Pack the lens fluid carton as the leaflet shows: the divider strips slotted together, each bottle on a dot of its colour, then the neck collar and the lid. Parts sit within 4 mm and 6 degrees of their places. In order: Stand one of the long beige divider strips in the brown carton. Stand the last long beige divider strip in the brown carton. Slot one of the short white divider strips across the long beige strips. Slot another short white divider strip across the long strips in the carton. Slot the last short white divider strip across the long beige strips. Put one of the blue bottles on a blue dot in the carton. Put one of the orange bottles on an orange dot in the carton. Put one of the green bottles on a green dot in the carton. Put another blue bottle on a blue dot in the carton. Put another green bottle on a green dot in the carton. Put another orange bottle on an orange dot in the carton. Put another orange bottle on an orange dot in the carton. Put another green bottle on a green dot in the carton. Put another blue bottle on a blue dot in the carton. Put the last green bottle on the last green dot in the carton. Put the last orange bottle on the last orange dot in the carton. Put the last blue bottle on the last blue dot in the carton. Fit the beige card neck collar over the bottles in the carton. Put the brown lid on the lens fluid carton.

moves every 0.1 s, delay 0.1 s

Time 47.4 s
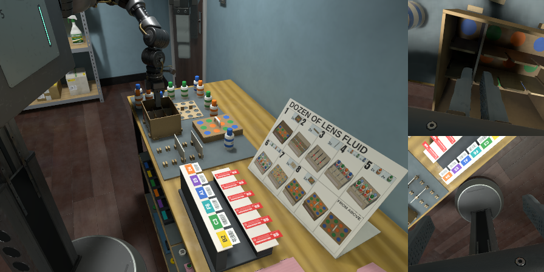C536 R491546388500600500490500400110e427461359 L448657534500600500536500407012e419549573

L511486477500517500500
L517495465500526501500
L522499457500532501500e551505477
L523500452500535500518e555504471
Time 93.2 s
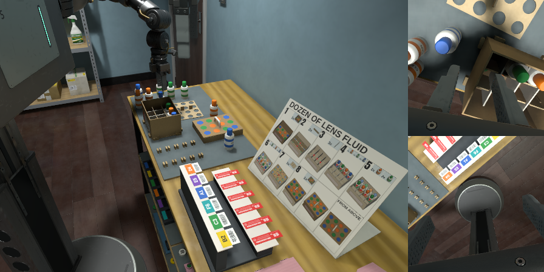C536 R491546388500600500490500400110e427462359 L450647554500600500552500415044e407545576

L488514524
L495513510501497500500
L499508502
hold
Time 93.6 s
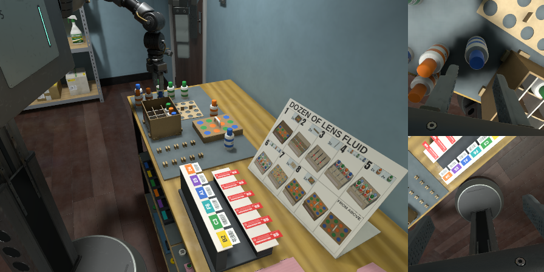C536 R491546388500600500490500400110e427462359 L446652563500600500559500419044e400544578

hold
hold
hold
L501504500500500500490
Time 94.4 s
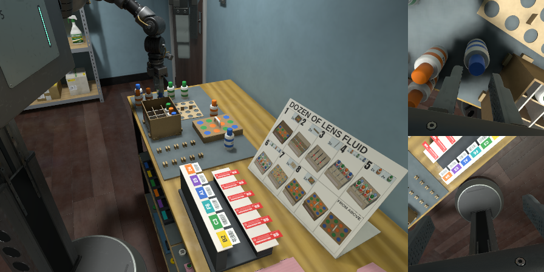C536 R491546388500600500490500400110e427462359 L446657563500600500559500419034e402545577

L499512500
hold
hold
L500500500
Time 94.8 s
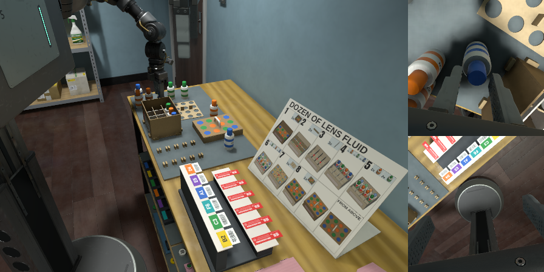C536 R491546388500600500490500400110e427462359 L446662563500600500559500419034e406547577

L500500500500500500466
hold
hold
hold
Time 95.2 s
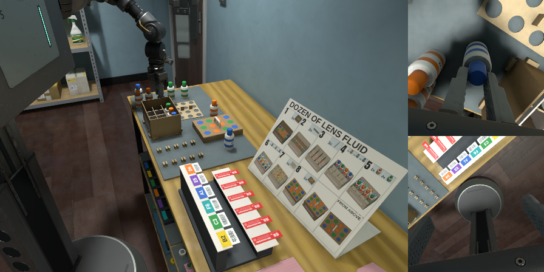C536 R491546388500600500490500400110e427462359 L446662563500600500559500419021e406547577

hold
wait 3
L500492500
L500481499
L501463498500499500500
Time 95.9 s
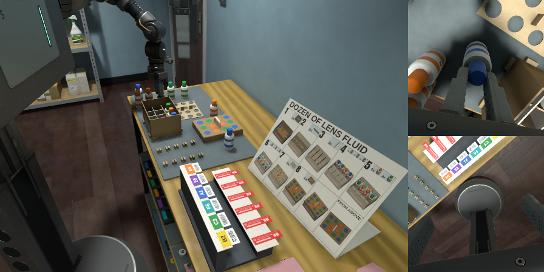C536 R491546388500600500490500400110e427462359 L446660563500600500559500419021e405547577

L503447493500496500500
L508439481500487500500
L514443468500478500500
L520459458500471501500
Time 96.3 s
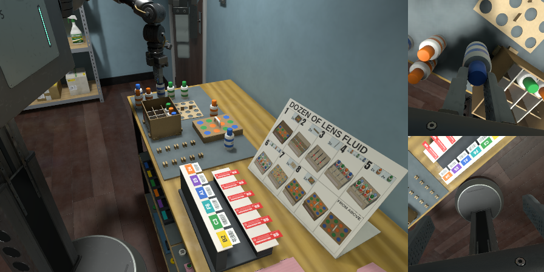C536 R490546388500600500490500400110e427462359 L448640558501600500568500426021e398543578

L522475455500468501500
L518492464499475501500
L511501477499484500500
L504506490
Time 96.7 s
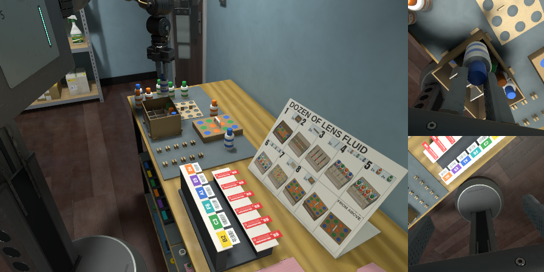C536 R491546388500600500490500400110e427462359 L455631543500600500590500456021e408543576

L500506496500497500500e507499499
L499504499e503498500
Le501498501
hold
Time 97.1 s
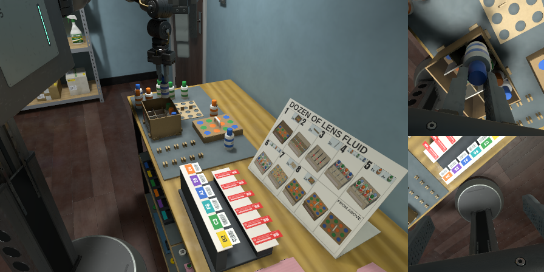C536 R490546388500600500490500400110e427461359 L455633542500600500592500460021e411543575

hold
hold
L499503501
L500507500
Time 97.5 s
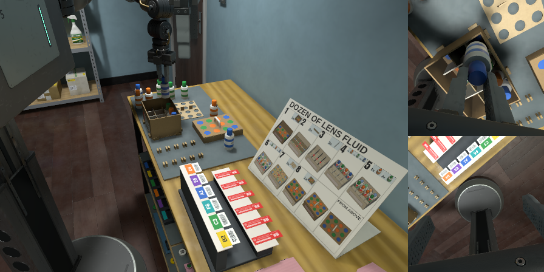C536 R491546388500600500490500400110e427461359 L455633541500600500592500460021e411543576

L500516500
L501525500
L500532500
L500534500
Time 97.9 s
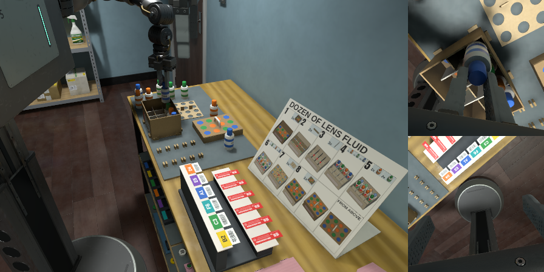C536 R491546388500600500490500400110e427461359 L456641542499600500591500460021e413545575

L499534500
L499533500
L500529500
L500524500e511505496
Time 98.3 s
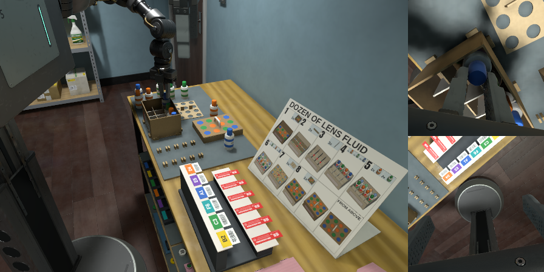C536 R491546388500600500490500400110e427461359 L455655542499600500591500460021e417549573

L500515499e506503498
L500508499500500499514e503501499
L499503500500500500505
hold
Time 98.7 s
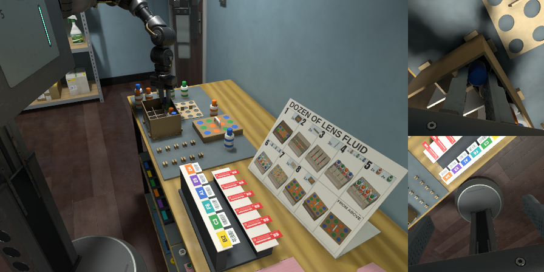C536 R491546388500600500490500400110e427461359 L455661541500600500591500460026e420551572

L500499500
L500499500500500500497
hold
hold
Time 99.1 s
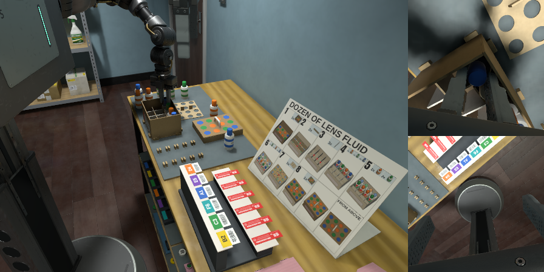C536 R491546388500600500490500400110e427461359 L456660542500600500591500460023e420551572

hold
L500493500
L500485500
L500473501500500500505
L499466503
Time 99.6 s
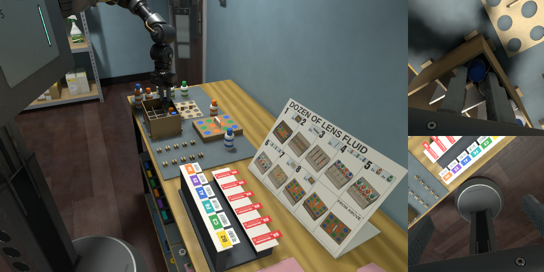C536 R491546388500600500490500400110e427461359 L456657542500600500591500460023e419550573

L500470514500498500500
L500480527500496500500
L500491543500493500500
L500497555500492500516
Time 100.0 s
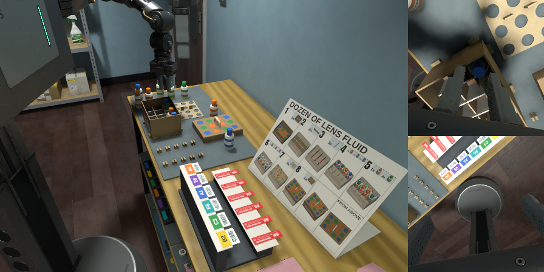C536 R491546388500600500490500400110e427461359 L456646549500600500593500463028e412546575

L500500562500491500500
L500500563501491500500
L500500562501490500500
L500501558501491500500
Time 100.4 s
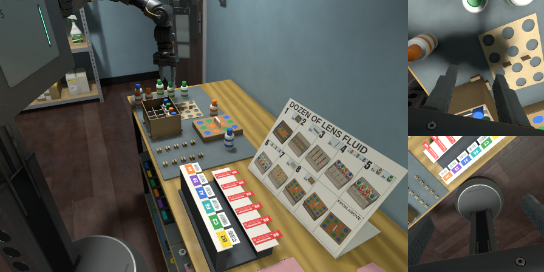C536 R491546388500600500490500400110e427461359 L456646573500600500597500475044e405544577

L501507548501493500500
L500513536501495500500
L501514520500497500500
L500512509
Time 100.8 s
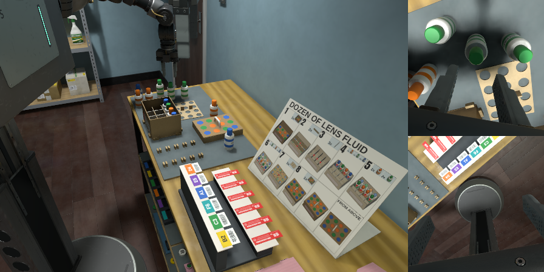C536 R491546388500600500490500400110e427461359 L457650591500600500599500484044e407545576

hold
L499502499
hold
hold
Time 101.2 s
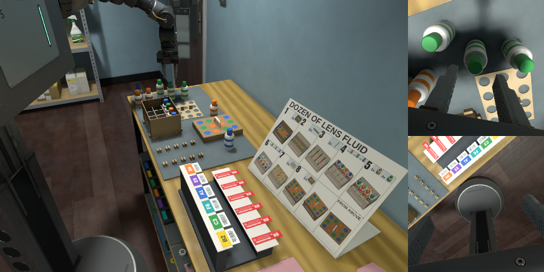C536 R491546388500600500490500400110e427461359 L457652592500600500599500484044e409547576

hold
L500505500500500500490
L500510500
L500518500
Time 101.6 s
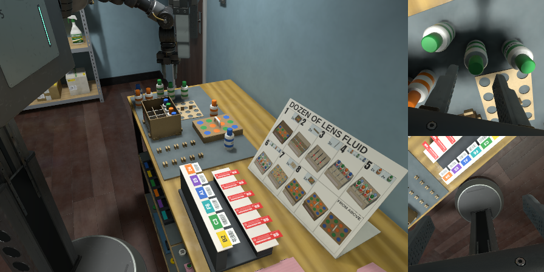C536 R491546388500600500490500400110e427461359 L457653592500600500599500484037e409547576

L500523500
L500520500
L500513500
L500505500
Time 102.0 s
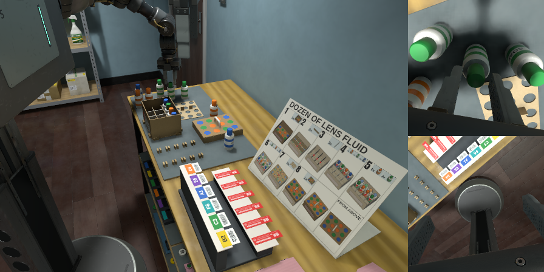C536 R491546388500600500490500400110e427461359 L457661592500600499599500484034e413550574

hold
hold
L500499499501500500466
L500500500
